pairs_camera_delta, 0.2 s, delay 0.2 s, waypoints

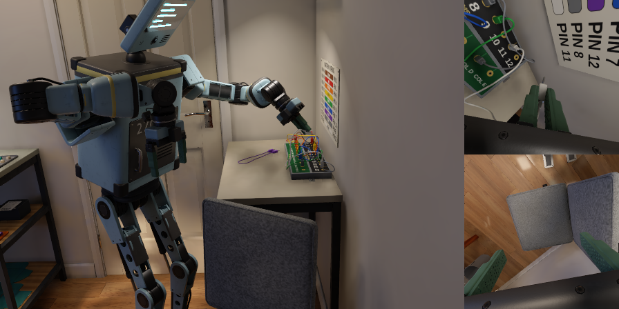R -177 31 1167, 6 95 32, 53 -30 79, 110. L 293 -97 1629, 63 76 -16, 46 -53 -72, 11. Base. Camera 637, -6 -95 -32

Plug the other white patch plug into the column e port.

R: position x=+0 y=+0 z=+0 rotation rx=-0.1 ry=-0.5 rz=-0.1 | L: position x=-8 y=-1 z=+12 rotation rx=-21.6 ry=-31.5 rz=+3.8 grip=-11 | base forward=+0 left=+0 turn_left=+0.0
